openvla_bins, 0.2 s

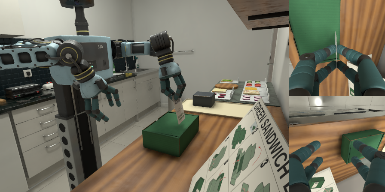R -125 49 614, 39 79 48, 45 -62 65, 60, tips 19 -38 131, 19 38 131, -19 37 131, -19 -38 131. L 126 1 699, 29 95 9, 79 -19 -59, 0, tips 19 5 131, 19 -7 131, -19 -6 130, -19 6 130. Base. Camera 1247, -6 -97 -25

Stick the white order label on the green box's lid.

128 128 128 128 128 128 137 128 128 128 128 128 128 128 128 128 128 128 128 125 138 133 128 128 128 0 128 128 128 128 128 128 128 128 128 128 128 128 128 128 128
